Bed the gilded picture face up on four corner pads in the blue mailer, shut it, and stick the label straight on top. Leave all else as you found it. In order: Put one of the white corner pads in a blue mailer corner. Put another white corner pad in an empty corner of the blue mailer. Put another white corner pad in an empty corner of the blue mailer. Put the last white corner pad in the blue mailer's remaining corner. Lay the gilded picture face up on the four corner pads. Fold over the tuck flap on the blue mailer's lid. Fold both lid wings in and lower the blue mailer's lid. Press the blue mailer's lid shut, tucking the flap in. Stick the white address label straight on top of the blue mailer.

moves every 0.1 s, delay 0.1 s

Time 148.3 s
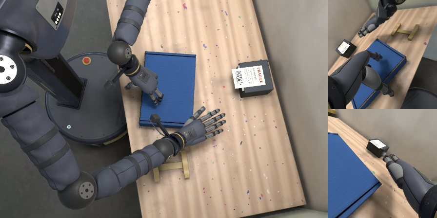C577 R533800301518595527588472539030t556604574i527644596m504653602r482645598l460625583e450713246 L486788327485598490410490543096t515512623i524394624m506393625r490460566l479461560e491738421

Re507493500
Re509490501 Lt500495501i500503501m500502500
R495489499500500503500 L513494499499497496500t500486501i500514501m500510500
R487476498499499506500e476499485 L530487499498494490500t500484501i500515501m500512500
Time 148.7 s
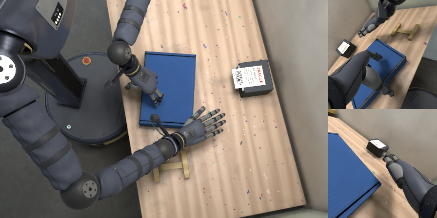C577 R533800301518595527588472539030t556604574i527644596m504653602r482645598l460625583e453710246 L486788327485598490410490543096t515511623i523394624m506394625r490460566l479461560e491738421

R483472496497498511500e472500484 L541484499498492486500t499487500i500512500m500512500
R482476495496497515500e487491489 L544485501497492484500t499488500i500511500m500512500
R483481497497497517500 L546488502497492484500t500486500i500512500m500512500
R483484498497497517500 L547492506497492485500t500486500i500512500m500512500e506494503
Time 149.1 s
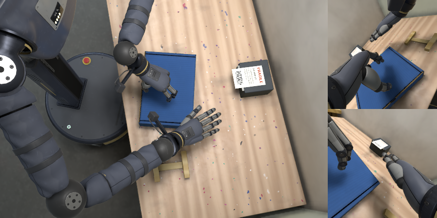C577 R526790299503597524590487542030t556604574i527644596m504653602r482645598l460625583e445708241 L502782326504599486406509534069t515494624i523411625m506408625r490460566l479461560e493736421

R481486498496497517500 L548495508496492485500t500490500i500511500m500512500e506495504
R480487498496497518500 L547499509496492484500t500498500i500505500m500511500e503496505
R479488498496498518500 L546503510495492484500t500498500i500505500m500505500e500499505
R479488499496498517500 L546506512495492485500t500502500i500501500m500501500e499500504
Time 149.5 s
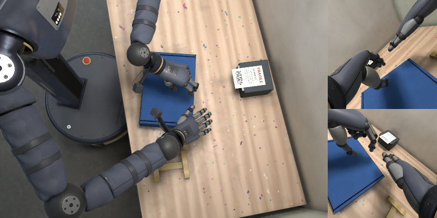C577 R517784298477596519588512545030t556604574i527644596m504653602r482645598l460625583e447701239 L523780329528594483407531521041t515480624i523425626m506424625r490460566l479461560e496734423

R478490500496498518500 L545512515495493485500t500496499i500504499m500501499r500500499l500500499e498503503
R479491501497497518500 L544516516495493485500t500501500i500501500m500501500r500499500e496505500
R478493503497497518500 L542520517494493485500t500495499i500503499m500503499r500500499e494507495
R478494505496498517500 L540523518494493485500t500501500i500499500m500500501r500500501e492508490
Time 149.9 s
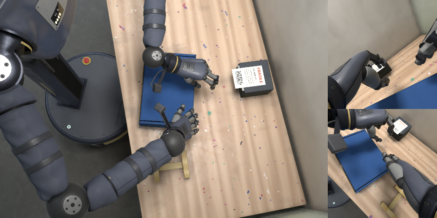C577 R507780298453587513580537547030t556604574i527644596m504653602r482645598l460625583e450698239 L544784334550584481415552508037t515479624i523429625m506426625r490460565l479461559e495734424

R480496510496498517500 L538526519494493485500t500498500i500501500m500501500e490510483
R484496515497498517500 L536529519493492486500t500501501i500498501e489511474
R490498513497498513500 L525522513495495490500t500498500i500501500
L511509505498498495500t500500501i500499500
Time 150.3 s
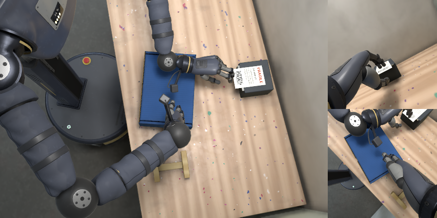C577 R497777302432573507567558547030t556604574i527644596m504653602r482645598l460625583e456697242 L562795342569570480428569494036t515479624i523429625m506427625r490460566l479461559e491738417

R499499501
Lt500501500
hold
hold
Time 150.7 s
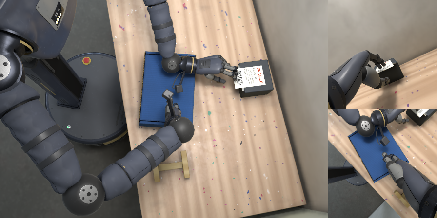C577 R496776303428569505563562547030t556604574i527644596m504653602r482645598l460625583e458697244 L565797343572566480432572491036t515479625i523428625m506427625r490460566l479461559e490739414

hold
R501501501
hold
hold
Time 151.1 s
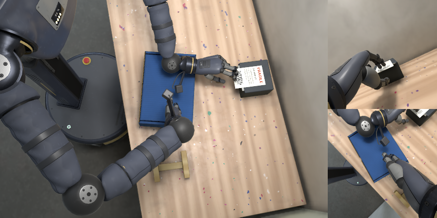C577 R496777303428569505563562547030t556604574i527644596m504653602r482645598l460625583e458697244 L565797343572566480431572491037t515479624i523428625m506427625r490460566l479461559e490739414

R500500500 L510500502500500501500t500498500i500501500m500501500
L519500504t500495500i500504500m500505500
L519500504
L512500502t500495500i500504500m500505500
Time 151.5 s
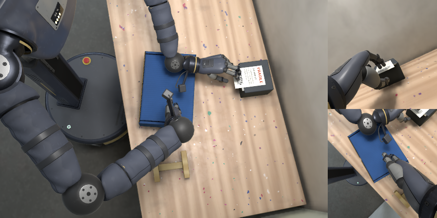C577 R496777303428569505563562547030t556604574i527644596m504653602r482645598l460625583e458697244 L568797344572567480431572491034t515477624i523429625m506429625r490460566l479461559e491738413

Lt500496500i500504500m500505500
L501499500t500496500i500504500m500505500
Lt500496500i500504500m500505500
Lt500496500i500504500m500505500
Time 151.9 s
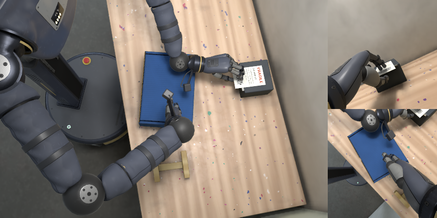C577 R496777303428569505563562547030t556604574i527644596m504653602r482645598l460625583e458698244 L572797345572567480431572491022t515472624i523434625m506435625r490460566l479461559e491737412

Lt500496500i500504500m500505500
Lt500496500i500504500m501500500
Lt500496500i500505500m500499500
Lt500496500i500505500
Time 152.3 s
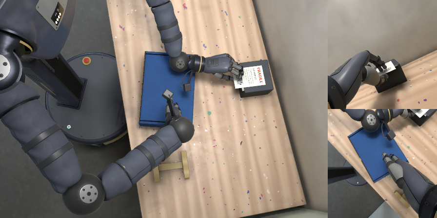C577 R496777303428569505563562547030t556604574i527644596m504653602r482645598l460625583e458697244 L572797345572567480431572491013t515467624i523439625m506439626r490460566l479461559e491737412

Lt500495500i500505500
Lt500495500i500505500
Lt500495500i500505500
L501497500t500498499i500501499m500501499
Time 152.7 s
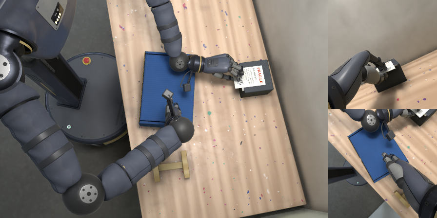C577 R496777303428569505563562547030t556604574i527644596m504653602r482645598l460625583e458698244 L571797344572567480431572491009t515464625i524444626m506437626r490460566l479461559e491738412

L501494500t500493498i499503499m500503499r500500499
L501489500t501489496i499504498m500505498r500500497l500500497
L501485501t501489496i499505498m500505498l501500497
L500478500t501495498m500503499r500500497
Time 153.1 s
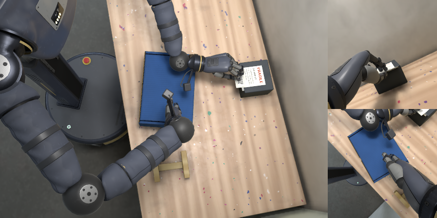C577 R496777303428569505563562547030t556604574i527644596m504653602r482645598l460625583e458698244 L572794344572567480431572491002t515459624i524445626m506440624r490460565l479461559e492737414

L498472500t500498499i499505498r500500497l501499498e509491516
L493466499l500500498e510489519
L485464498r500500497l500500498e507492520
L470474497500502498500r500500497l500500498e500499518
